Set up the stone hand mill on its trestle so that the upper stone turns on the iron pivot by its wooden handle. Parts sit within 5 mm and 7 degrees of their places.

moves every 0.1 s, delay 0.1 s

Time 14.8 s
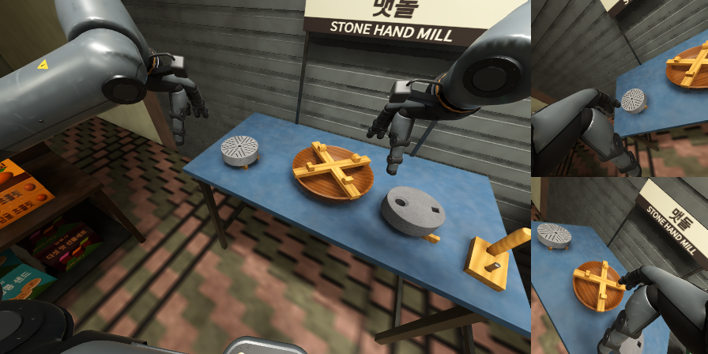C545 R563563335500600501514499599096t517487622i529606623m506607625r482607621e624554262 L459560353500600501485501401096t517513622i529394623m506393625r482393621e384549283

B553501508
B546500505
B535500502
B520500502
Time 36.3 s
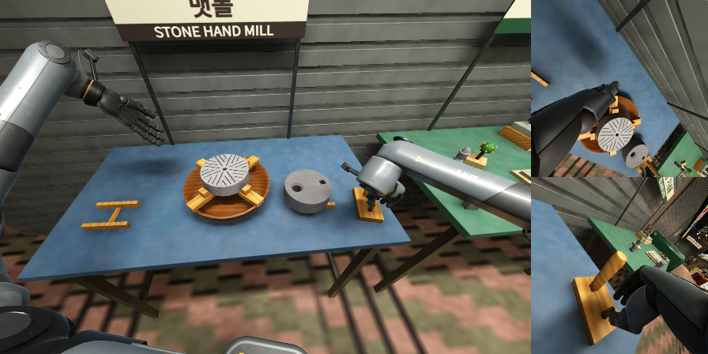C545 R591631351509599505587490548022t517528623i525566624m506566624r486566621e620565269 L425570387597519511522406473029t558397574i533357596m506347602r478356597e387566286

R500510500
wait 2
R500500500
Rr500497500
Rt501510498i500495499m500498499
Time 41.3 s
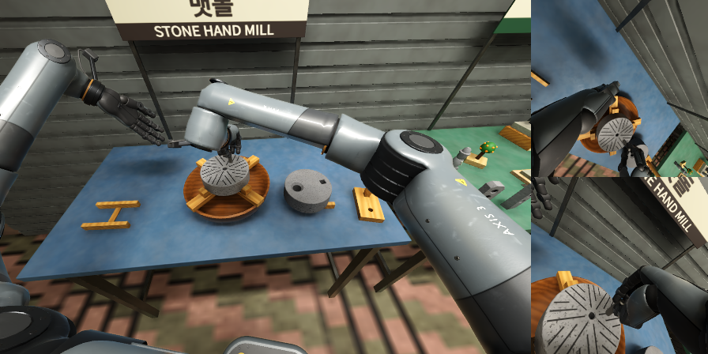C545 R469597373505598521504478598001t516542621i525560624m506559624r487555621e551551308 L425570387597519511522406472029t558397574i533357596m506347602r478356597e387566287

R491502496t505525487i498480492m500491496
R498500499500499501500t503519491i499484494m500493497
R500500500t503518492i499485494
hold
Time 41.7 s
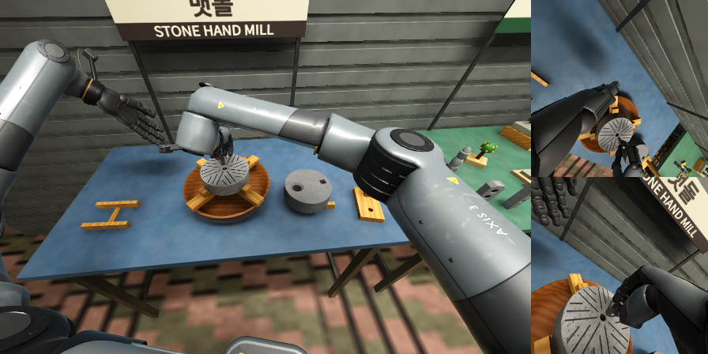C545 R466598372504598522502478598001t516542621i525560624m506560624r487555621e549551307 L425570387597519511522406472029t558397574i533357596m506347602r478356597e387566287

hold
R501503499
R502508499501500501500e503499501
R502511500e502497501
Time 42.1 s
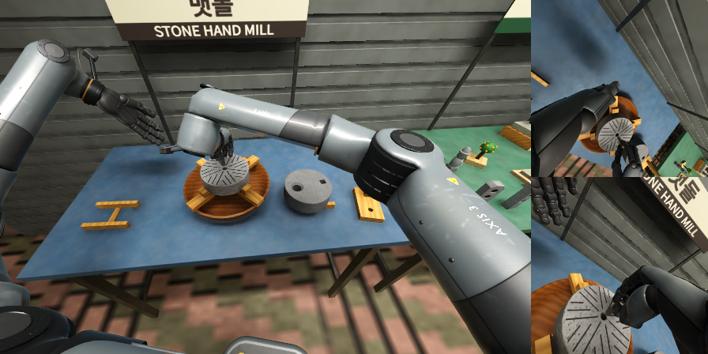C545 R466600372504597522502478597002t516541621i525560624m506559624r487555621e550551307 L425570387597519511522406472029t558397574i533357596m506347602r478356597e387566287

R501511500501500502500e502498501
R501511499
R501512499
R500515499
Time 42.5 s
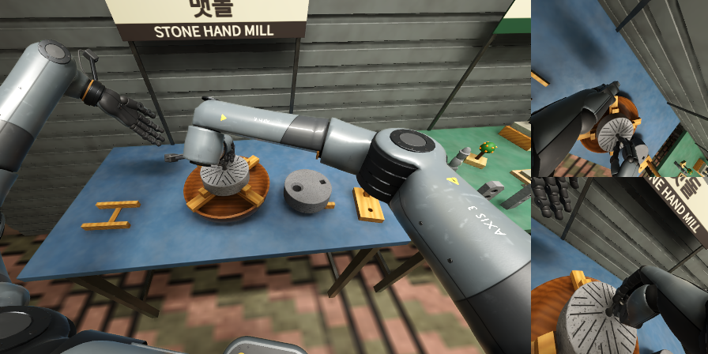C545 R467604372502597524502476597001t516542621i525560624m506559624r487555621e550551308 L425570387597519511522406472029t558397574i533357596m506347602r478356597e387566287

R500521499t504522489i499483493m500492497
R501525500t505525487i498481492m500491497
R500527500t505528485i498479491m500490496
R500524499
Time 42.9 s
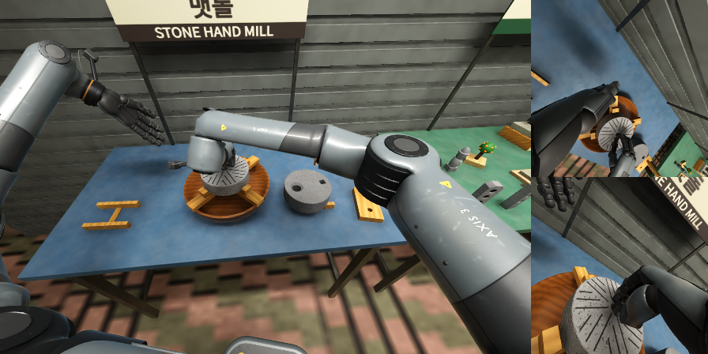C545 R466610372501597524502475597000t516544620i525560624m506561624r487555621e549554308 L425570387597519511522406472029t558397574i533357596m506347602r478356597e387566287

R501523499t505526486
R501523501t505524487
hold
hold
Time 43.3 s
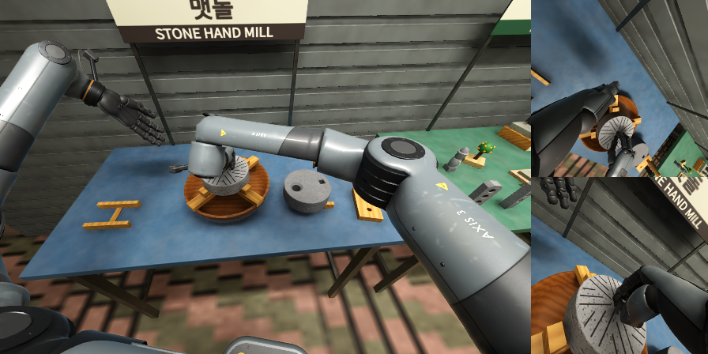C545 R466611373501597526502474597000t516547619i525562625m506563624r487555621e549554309 L425570387597519511522407472029t558397574i533357596m506347602r478356597e386566288

R501516503
R501509504
R501503504
R501498503
R501497502
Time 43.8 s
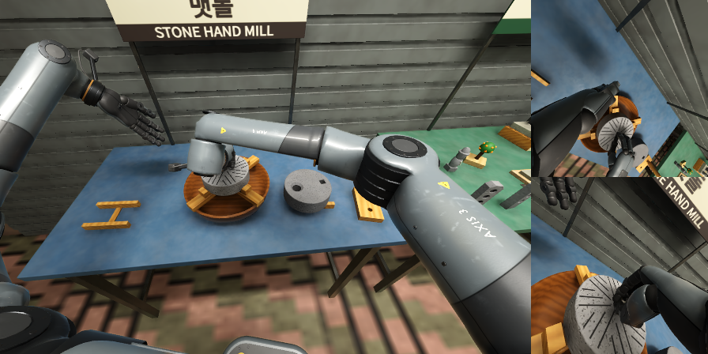C545 R466610372502597524502476597000t516546619i525561625m506562624r487555621e549553308 L425570387597519511522406472029t558397574i533357596m506347602r478356597e387566287

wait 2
Rt503513494i499489496m500494498
Rt500501500i500499500m500499500
Rt500499500i500501500m500501500r500501500
Rt500499500i500502500m500502500r500502500
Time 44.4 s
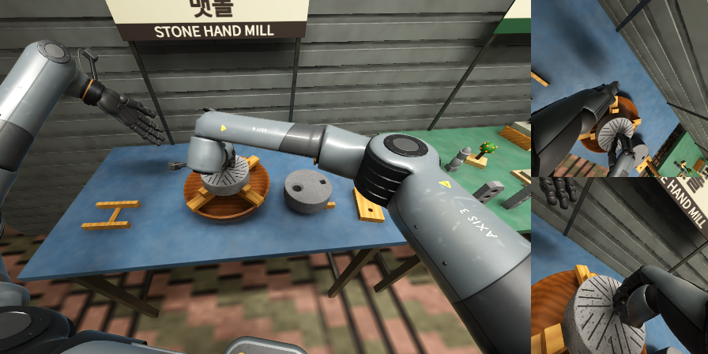C545 R467610372502597523502477597002t516543620i525561625m506562625r487555621e549553307 L425570387597519511522406472029t558397574i533357596m506347602r478356597e387566287

Rt500498499i500502499m500502499r500503500
Ri500502499m500502499r500503500
Rt500499499m500502499
Ri500501500
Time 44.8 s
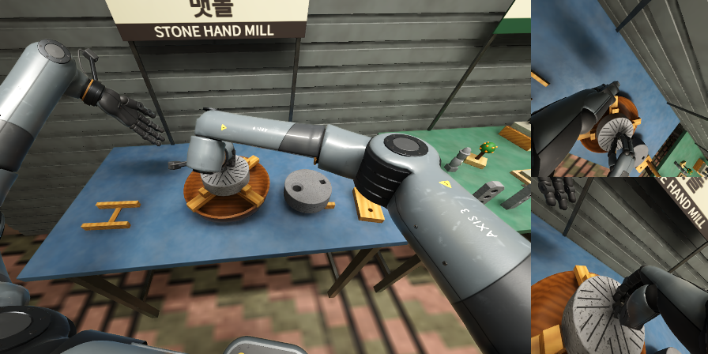C545 R467609372502597523502477597007t515540620i525564624m506565625r487557621e550553307 L425570387597519511522406472029t558397574i533357596m506347602r478356597e387566287

R500496500t500490502i500505500m500504500r499509500
R500488500t501488503m500502500r499510500
R500479500t501489503i500503500m500501500r499508500
R501470500t501493502i500500501e503490501
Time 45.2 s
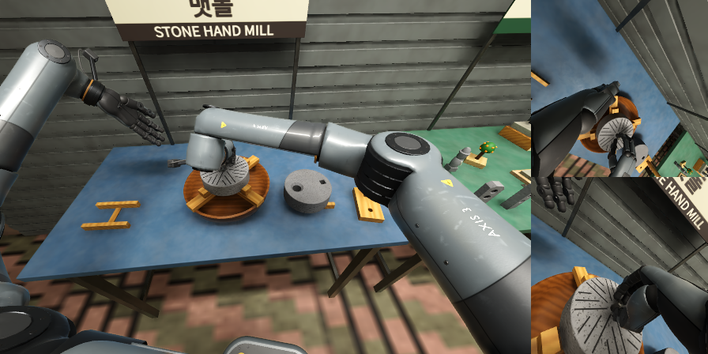C545 R467607372502597523502477597018t516533621i525568624m506568624r486564621e550552307 L425570387597519511522406472029t558397574i533357596m506347602r478356597e387566286

R501469499
R500475499i500499500
R500484500
R500494500
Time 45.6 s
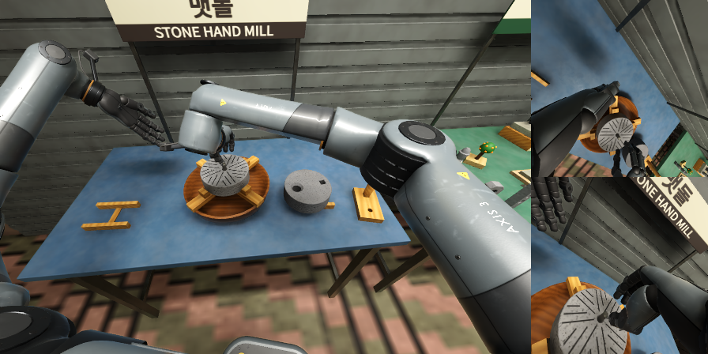C545 R467594372502597523502477597024t517527623i525568625m506568624r486568621e551547308 L425570387597519511522406472029t558397574i533357596m506347602r478356597e387566287

Rt500499500
hold
hold
Rt505502501i500504501m500500501
Rt528515498i502523501m500514504r500505501
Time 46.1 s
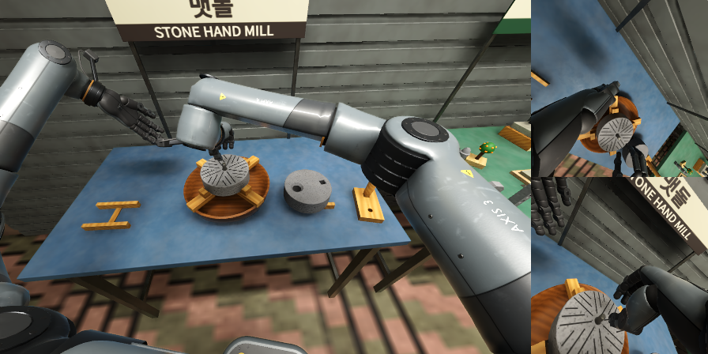C545 R467593372502597523502477597025t516526623i525568625m506568624r486568621e551546307 L425571387597519511522406472029t558397574i533357596m506347602r478356597e387566286

Rt547534485i505547492m500539503r498527502
Rt547551469i507562478m500568489r495555493
Rt523559457i505550475m500564480r494566479
Rt498548463i503530479m500546475r495546478
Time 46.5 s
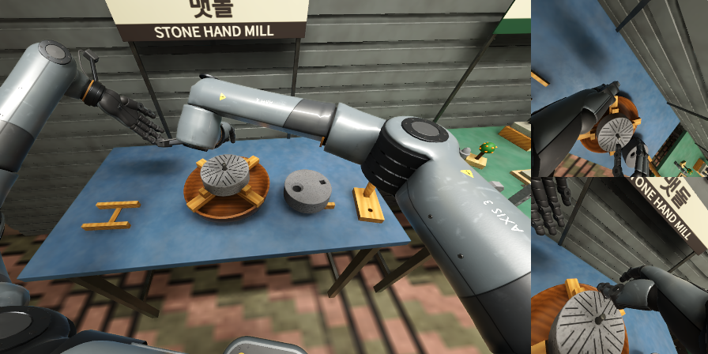C545 R467594372502597523502477597040t573573597i532630609m506631620r481619617e551546307 L425571387597519511522406472029t558397574i533357596m506347602r478356597e387566286

Rt487528478r498522484
Ri501506494m500509490r499507493
Rt493505497r499506494
R503500500500501501500t496503499 L502498499
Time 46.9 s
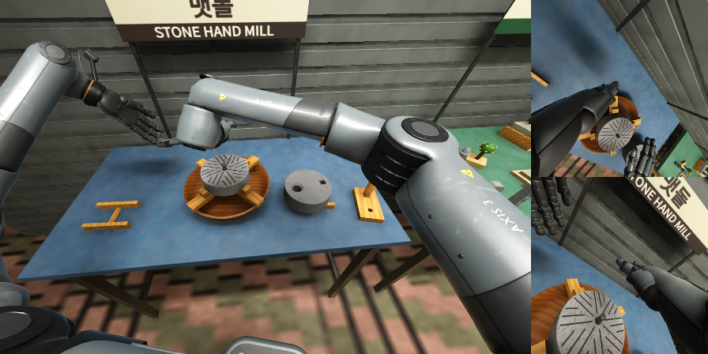C545 R467594372502597523502477597030t562601575i533643597m506652602r478642600e551546307 L425571387597519511522406472029t558397574i533357596m506347602r478356597e387566286

R507500500499503503500m500501499 L505495499
R514499499497505506500i500501498 L512493498500501500500
R521499498495508510500t502499499 L520492497
R527500498494510513500t501500499i500501499 L527494496500502500500
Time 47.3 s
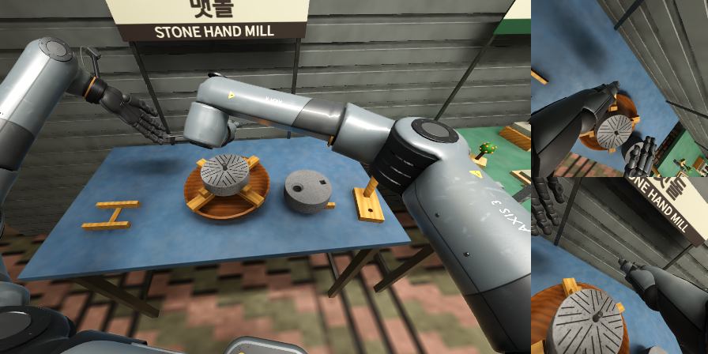C545 R471593372496598520509480598029t559603574i533643596m506653601r478644597e554547308 L429568386598519511522406472029t558397574i533357596m506347602r478356597e387566287

R529501497494510514500t499501500i500499501 L531497496
R529501497493511514500 L533500495500502500500
R529501497493511514500 L532502495500502500500
R529500498493511514500t500499500e531514493 L531503495500502500500
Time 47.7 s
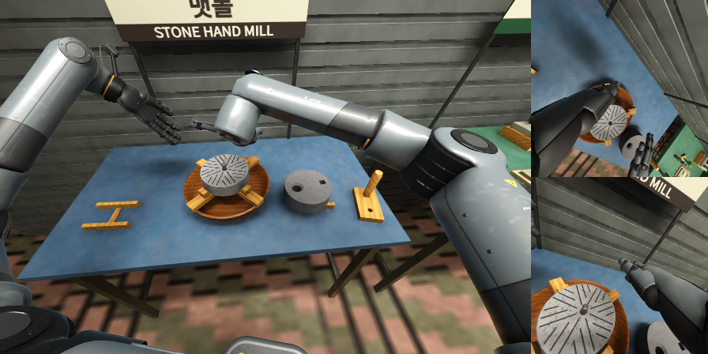C545 R484594370476596512530495595028t559603574i533642597m506653601r478644597e572552306 L444568384598520507521406472029t558397574i533357596m506347602r478356597e388568288

R529500498493511514500t499500500e531516491 L532505495
R529501497493511514500 L532505495500502500500
R529501497493511514500 L532505494500502500500
R529501497493511514500 L531506495500502500500
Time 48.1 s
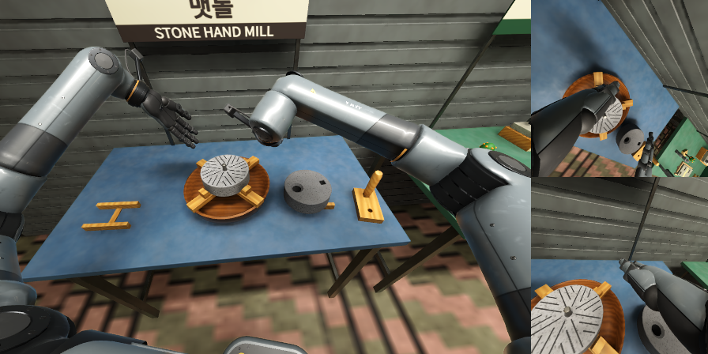C545 R496594369457590508545513588028t558603574i533642597m506653601r478644597e585558302 L458570382598520505520406471029t558397574i533357596m506347602r478356597e390570290

R529501497493511514500 L531507495500502500500
R529501497493511514500 L531506495
R529501496493511514500 L532507495500502500500
R529502496493511514500 L532507495
